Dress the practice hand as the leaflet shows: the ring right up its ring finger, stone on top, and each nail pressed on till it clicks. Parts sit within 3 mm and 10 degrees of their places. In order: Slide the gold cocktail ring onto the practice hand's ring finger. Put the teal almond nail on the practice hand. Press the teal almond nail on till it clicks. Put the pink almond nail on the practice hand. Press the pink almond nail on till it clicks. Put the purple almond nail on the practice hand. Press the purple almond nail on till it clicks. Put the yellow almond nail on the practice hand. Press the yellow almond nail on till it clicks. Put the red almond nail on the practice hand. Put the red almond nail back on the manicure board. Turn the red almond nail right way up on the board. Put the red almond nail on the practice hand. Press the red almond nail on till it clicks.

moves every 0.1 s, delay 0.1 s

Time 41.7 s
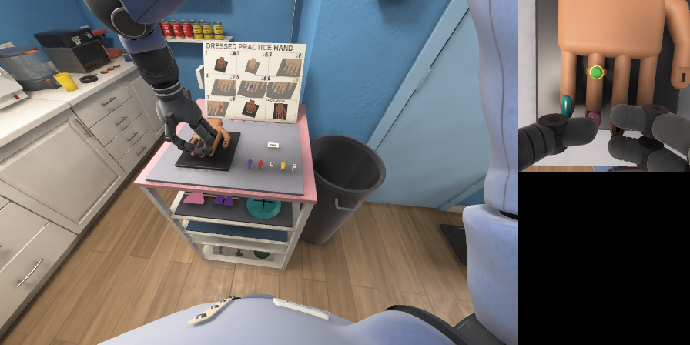C549 R455590354508600505599493488010t500482658i515515660m485515660e547457332

R499509499
R499510499t500499503
hold
Rt500497506i500500501
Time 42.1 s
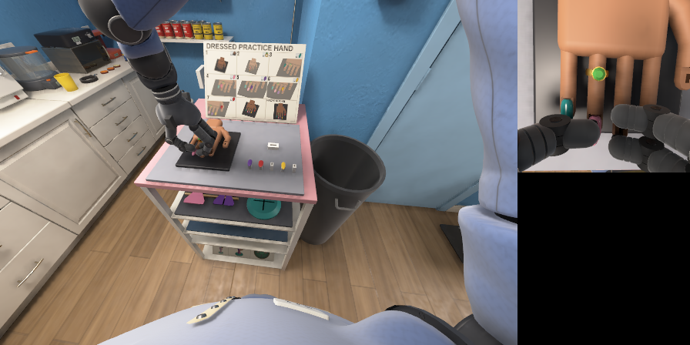C549 R454592355509599506599492487007t500485654i515516659m485515660e544458333

Rt500495507
hold
Rt500494508
Rt500493509i500501501
R502504499
R505496498499500500500t500492509
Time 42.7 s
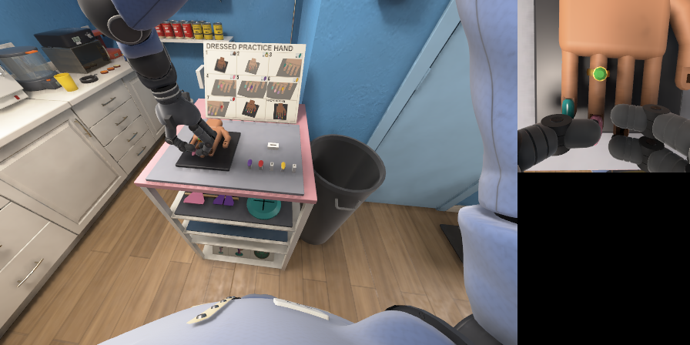C549 R454592355509599506599492487007t500486655i515516660m485515660e544458333

R509488497501500502500t500491509
R517481495506500506500
R525479493510500510500t500499500e554485488
R533485490513499512500t500504495
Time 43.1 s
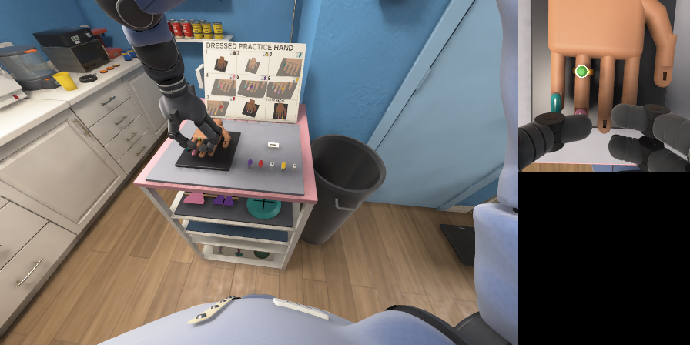C549 R458587354505599509599496487016t500477665i515516661m485515660e553455331

R538493489512499511500t500505494
R543497489507500508500t500504496
R544500490499500503500e557504494
R540502491491499497500e540506497
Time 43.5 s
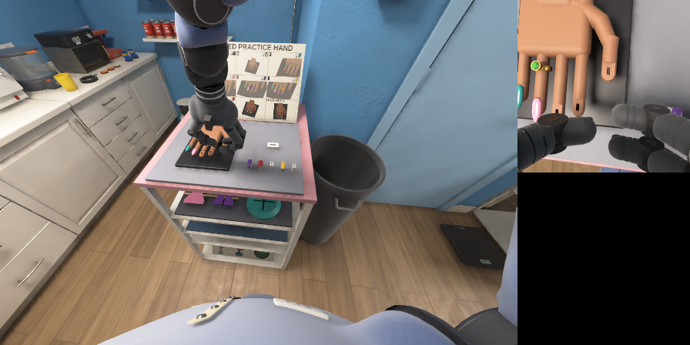C549 R476583350489596525598515489011t500482659i515516661m485515660e580451326

R534506493486499492500e523508503
R529512495484500491500e511512509
R524516496486500492500e505513511
R517515496491500495500e503511510
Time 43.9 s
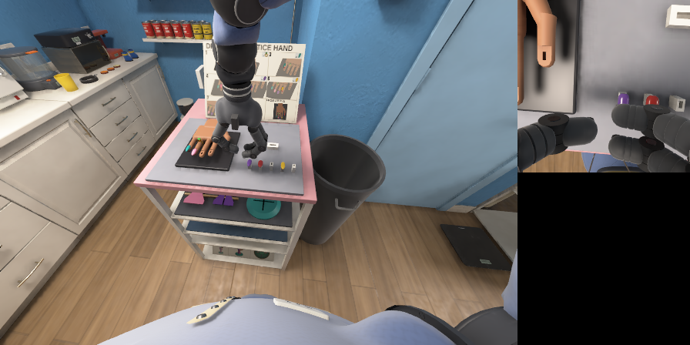C549 R491587347497600506599504488010t500483659i515516661m485515660e592455326

R509511497496500498500
R503504498
hold
hold
